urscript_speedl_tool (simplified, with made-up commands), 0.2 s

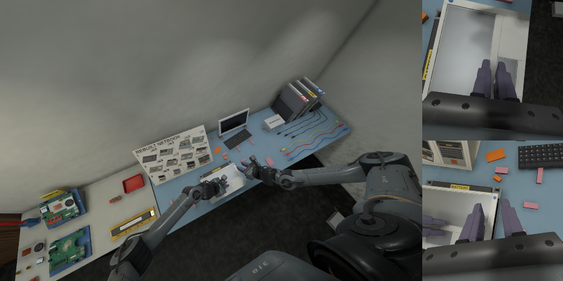R 183 831 257, -48 74 47, 71 0 71, 31. L 89 890 159, 56 78 29, 46 0 -89, 12. Base. Camera 968, 0 89 46, 100 0 0

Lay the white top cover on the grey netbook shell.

right: speedl(in_tool([0.000, 0.000, 0.000, 0.00, 0.00, 0.00]), a=5)
right: rq_move(171)
left: speedl(in_tool([-0.032, -0.004, 0.058, 0.00, 0.00, 0.00]), a=5)
left: rq_move(254)
set_base([0.000, 0.000, 0.00])
